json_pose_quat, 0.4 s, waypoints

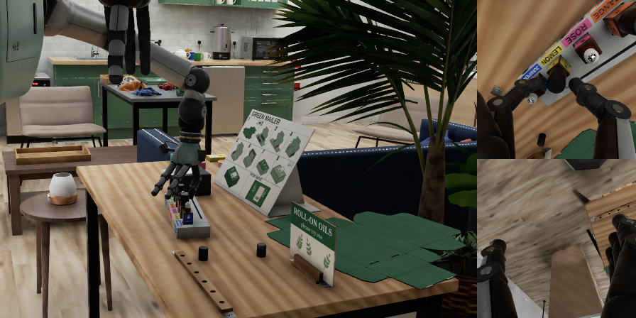R 366 -303 499, 0 0 -100, 0 100 0, 126, tips 0 -75 145, 23 74 147, 0 74 147, -23 74 147. L 431 414 100, -7 -8 -99, 59 80 -11, 30, tips 0 25 145, 23 -103 129, 0 -23 146, -23 -102 129. Base. Camera 487 -1164 566, 5 97 -22, 100 -5 3
{"right": {"position": [0.366, -0.303, 0.499], "rotation": [0.001, 0.000, -1.000, 0.000], "gripper": 0.126, "thumb": [0.000, -0.075, 0.145], "index": [0.023, 0.074, 0.147], "middle": [0.000, 0.074, 0.147], "ring": [-0.023, 0.074, 0.147]}, "left": {"position": [0.431, 0.414, 0.100], "rotation": [0.019, -0.315, -0.948, 0.050], "gripper": 0.030, "thumb": [0.000, 0.025, 0.145], "index": [0.023, -0.103, 0.129], "middle": [0.000, -0.023, 0.146], "ring": [-0.023, -0.102, 0.129]}, "base": [0.000, 0.000, 0.000]}

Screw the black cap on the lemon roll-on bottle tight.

{"left": {"position": [0.430, 0.414, 0.100], "rotation": [0.001, 0.007, -0.999, 0.052], "middle": [0.000, -0.022, 0.146]}}
